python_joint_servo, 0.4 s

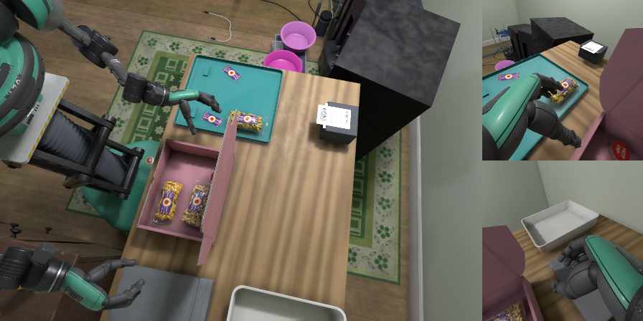R joints -10 27 22 133 27 -69 69, 459 -338 1045, 54 46 -71, 66 -76 1, 34, tips 15 22 125, 21 71 125, 4 71 125, -12 72 122, -28 74 109. L joints 9 18 -31 121 -22 -82 106, 499 120 969, 58 -35 -73, -53 -85 0, 92, tips 15 6 125, 21 -100 126, 4 -100 125, -13 -100 121, -28 -100 104. Torso joints 333. Base. Camera 679 -238 1703, -5 32 -95, 98 21 2
right.servo_j([-0.174, 0.476, 0.377, 2.327, 0.471, -1.212, 1.199])
right.gripper.move(0.034)
right.move_thumb(0.015, 0.022, 0.125)
right.move_index(0.021, 0.071, 0.125)
right.move_middle(0.004, 0.071, 0.125)
right.move_ring(-0.012, 0.072, 0.122)
right.move_little(-0.028, 0.074, 0.109)
left.servo_j([0.163, 0.306, -0.539, 2.116, -0.388, -1.430, 1.843])
left.gripper.move(0.092)
left.move_thumb(0.015, 0.006, 0.125)
left.move_index(0.021, -0.100, 0.126)
left.move_middle(0.004, -0.100, 0.125)
left.move_ring(-0.013, -0.100, 0.121)
left.move_little(-0.028, -0.100, 0.104)
torso.move(0.333)
base.move(0.000, 0.000, 0.000)

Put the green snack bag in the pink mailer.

right.servo_j([-0.174, 0.476, 0.376, 2.328, 0.471, -1.214, 1.199])
right.gripper.move(0.035)
right.move_index(0.021, 0.072, 0.125)
right.move_ring(-0.012, 0.071, 0.122)
left.servo_j([0.327, 0.213, -0.523, 1.830, -0.551, -1.582, 2.088])
left.gripper.move(0.091)
left.move_thumb(0.015, 0.006, 0.124)
left.move_middle(0.004, -0.101, 0.125)
left.move_little(-0.027, -0.100, 0.105)
